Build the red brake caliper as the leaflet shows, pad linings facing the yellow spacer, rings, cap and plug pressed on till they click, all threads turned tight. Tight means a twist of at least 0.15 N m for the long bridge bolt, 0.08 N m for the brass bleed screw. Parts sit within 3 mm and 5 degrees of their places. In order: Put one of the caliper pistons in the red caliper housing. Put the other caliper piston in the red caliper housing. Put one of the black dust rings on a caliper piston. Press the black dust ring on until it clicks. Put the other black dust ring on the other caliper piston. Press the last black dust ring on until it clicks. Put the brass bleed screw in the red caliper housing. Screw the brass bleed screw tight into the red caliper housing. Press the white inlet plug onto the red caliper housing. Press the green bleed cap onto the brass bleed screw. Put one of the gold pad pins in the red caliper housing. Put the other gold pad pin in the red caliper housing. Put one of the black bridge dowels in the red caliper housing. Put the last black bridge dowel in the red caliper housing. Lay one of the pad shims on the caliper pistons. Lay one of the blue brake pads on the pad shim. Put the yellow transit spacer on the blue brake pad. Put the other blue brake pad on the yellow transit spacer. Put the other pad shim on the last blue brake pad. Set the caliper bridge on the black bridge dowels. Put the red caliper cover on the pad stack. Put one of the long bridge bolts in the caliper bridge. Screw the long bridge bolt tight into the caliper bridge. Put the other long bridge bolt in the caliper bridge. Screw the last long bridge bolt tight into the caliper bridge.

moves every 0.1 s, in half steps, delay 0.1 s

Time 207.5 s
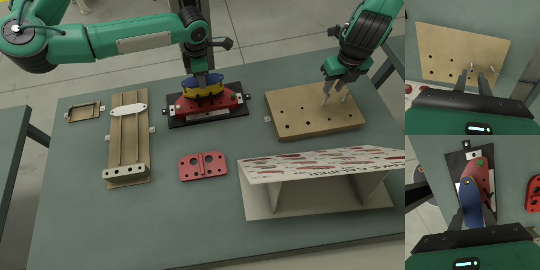C563 R481656381500600500513500401044e396579351 L583657363500600500599500513027e626561435

hold
R496498503
hold
R496498501
R496496501
hold
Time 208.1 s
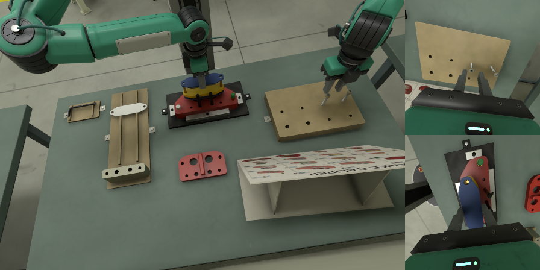C563 R481656380500600500513500401044e396579351 L583657363500600500599500513027e626561435

hold
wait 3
R498502500
R498506500
R498508500502500500500
